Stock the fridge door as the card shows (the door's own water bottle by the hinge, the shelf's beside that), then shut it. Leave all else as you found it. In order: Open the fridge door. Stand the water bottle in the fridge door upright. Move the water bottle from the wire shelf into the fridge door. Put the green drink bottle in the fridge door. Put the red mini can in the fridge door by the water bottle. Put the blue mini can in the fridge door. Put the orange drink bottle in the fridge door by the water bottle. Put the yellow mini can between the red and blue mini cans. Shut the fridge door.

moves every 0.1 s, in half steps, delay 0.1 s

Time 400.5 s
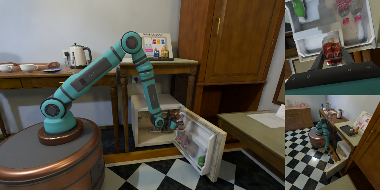C518 R585643492588535531467500594052

R562516524
R556512522501500496500
R553506519
R545504516
R542500515501500496500
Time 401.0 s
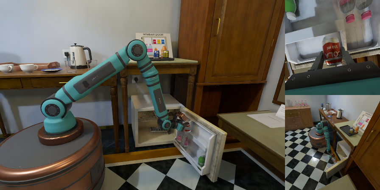C518 R599647496589533531467500594052

R536498513
R534502512500500500500
R532504511497500503500
R526512509494500511500
R523518508494500517500
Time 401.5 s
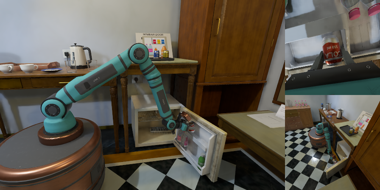C518 R607649499589533531467500594052

R517524506492500523500
R514526507491500525500
R511526506491500525500
R509524503492500523500
R506518502494500517500
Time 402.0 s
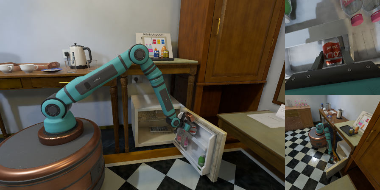C518 R611655501582550529467500594052

R502514501495500513500
R502510501
R500508500499500504500
hold
R497500501500500500510
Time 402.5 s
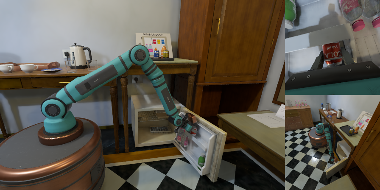C518 R612659501577557527467500594052

R499498502500500500505
R500498500
hold
R498496499
hold
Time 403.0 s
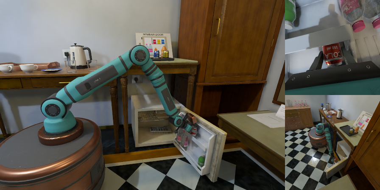C518 R612659501577557527467500594057

hold
R491490497
R481482493
R466470488
R456462487
R445452483
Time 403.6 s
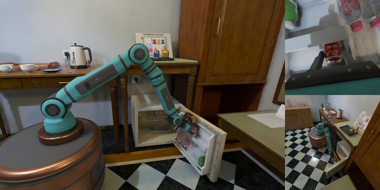C518 R609657500577557527467500594057

R435444479
R427430478500498500500
R421418483499496502500
R419406490501494503500
R418400496502492505500
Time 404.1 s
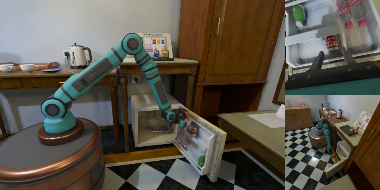C518 R593642496577557528465500594057

R419396504504492506500
R422392508503492508500
R425388515504494506500
R429386514504494506500
R433386515
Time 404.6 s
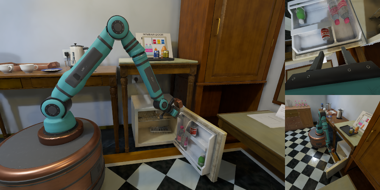C518 R576620497573559534461496592057

R436384512502498501500
R439382510499500497500
R443378510496502494500
R446378509495504491500
R446376509496506489514
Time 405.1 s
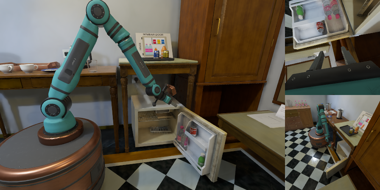C518 R562594499573559534460497592057

R449376508497510488500
R450374510498510484500
R454372512499512480500
R457372512501512479500
R461370514500514477500
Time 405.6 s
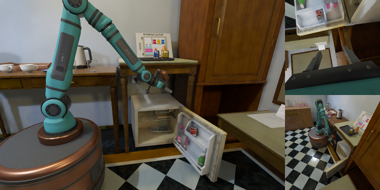C518 R552567501582550527467502594071

R464368513500514475500
R466368516498514474500
R466368517497514474500
R466368520495512474500
R464370522493510476500
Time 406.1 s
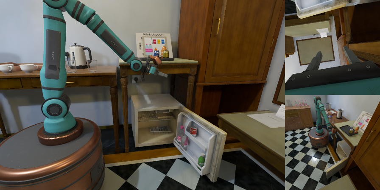C518 R544539505592534518478509597071

R462372525492508478500
R462374529492508480500
R457376535491506484500
R454380543492506489500
R450390553497504493500
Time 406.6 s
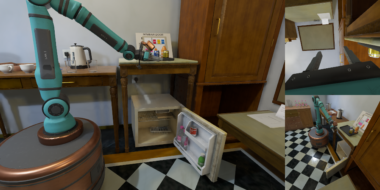C518 R536511511597521510486518597071

R447400563503502496500
R444418577510498503500
R441434589517496508500
R441452603522494517500
R443466611523492521500
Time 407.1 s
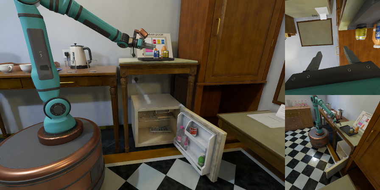C518 R524492527597521511486512598071

R448480620519488525500
R454490624512484526500
R465502628503480527500
R479514624497478526500
R504530614493480521500
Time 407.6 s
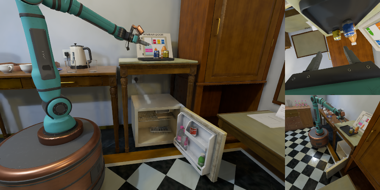C518 R514490554590538523476499597071

R526542596494482515500
R540546568495488509500
R541540541
R528524518
R513512507500498500500
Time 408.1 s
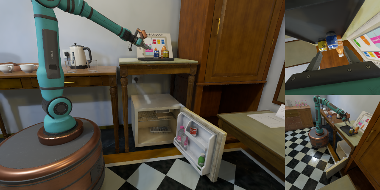C518 R520499571583547529467500594071

hold
R499498497
hold
R501498498
R510504502
R522510504
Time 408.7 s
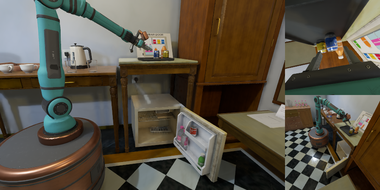C518 R521499572583547530466500594071

R538518507500502500500
R548522509
R549522511
R547524512
R542520513
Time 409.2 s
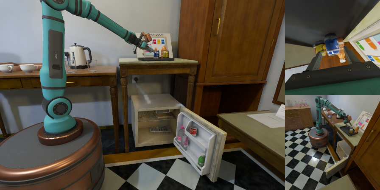C518 R530504574583547529467500594071

R540520512
R535516510
R526514509
hold
R506500502
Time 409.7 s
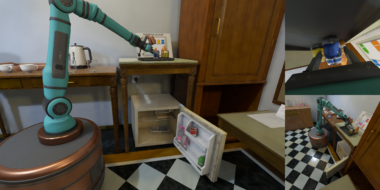C518 R538509577583547529467500594071

hold
hold
R498498499500500500477
hold
hold
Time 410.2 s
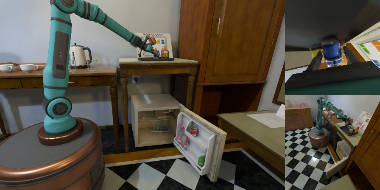C518 R538509577583547529467500594052

hold
hold
R499496497500500500495
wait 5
R497496497
hold
hold
R499498497
hold
hold
R497484497500500500506
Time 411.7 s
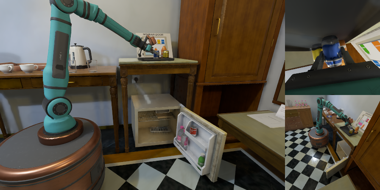C518 R538509577583547529467500594051

R493470495
R482450490
R475438481501502498500
R467432456501508498500
R464436432501514498500
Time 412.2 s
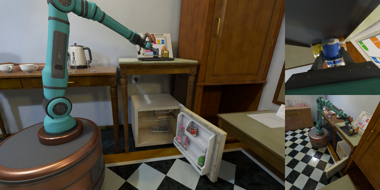C518 R535501575583547529467500594051

R471450404501520496500
R480468383501522496500
R493490369502522494500
R504502365501518494500
R510516365501514494500
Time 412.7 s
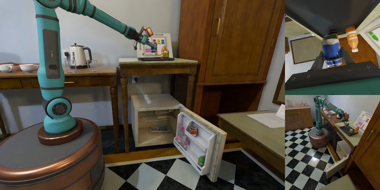C518 R531493552588544517481500598051

R514528366499510496500
R517540371499508496500
R518550377500506498500
R518564387502504500500
R518576397503502504500
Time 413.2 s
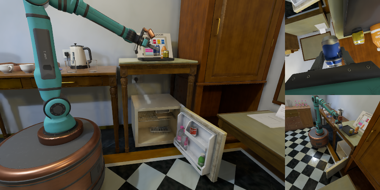C518 R534500527590541512487500599051

R518588409501502504500
R516592419501502504500
R515594427500502504500
R514592433
R516590435498502504500
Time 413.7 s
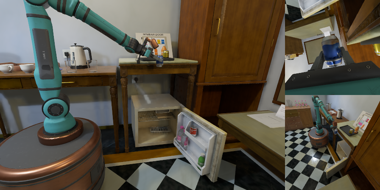C518 R539521505589544511488498599051

R515590437496500504500
R515594437
R517592438496500502500
R519592440
R521588442496498500500
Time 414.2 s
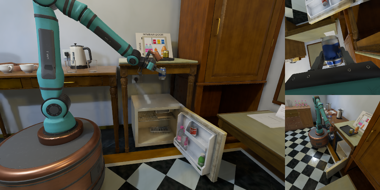C518 R543542491588546510488500599051

R523586444498496500500
R525584447500492500500
R526584451502488500500
R527588451502486500500
R532592452502484500500
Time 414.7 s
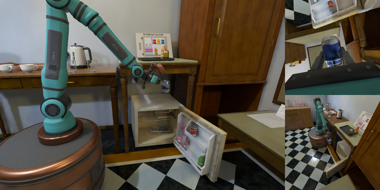C518 R548562479587547515483501599051

R535596454502482502500
R538604455502480502500
R539610458499480504500
R540614459499482504500
R543614461499488504500
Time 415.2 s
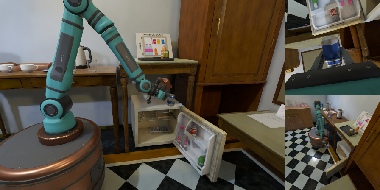C518 R556582470584548526471499596051

R547614461501492504500
R550614463
R553612466501500498500
R554610469502502494500
R559608473502502488500
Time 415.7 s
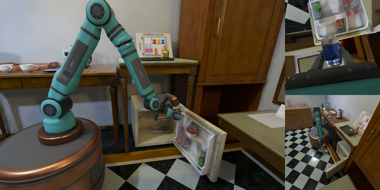C518 R568611461581549531465499594051

R562606476504502484500
R565596479506502477500
R564584483509504471500
R552562487508504471500
R537540492507504475500
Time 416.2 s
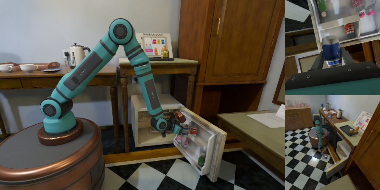C518 R582633457588536532466499594051

R520518497504502482500
hold
hold
hold
hold
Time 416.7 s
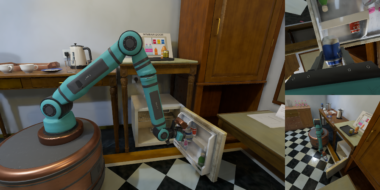C518 R586638456591526531468500595051

hold
hold
R499496502
hold
hold
R500496500
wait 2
R514504507
R533514515501500498500
R554526523501500496500
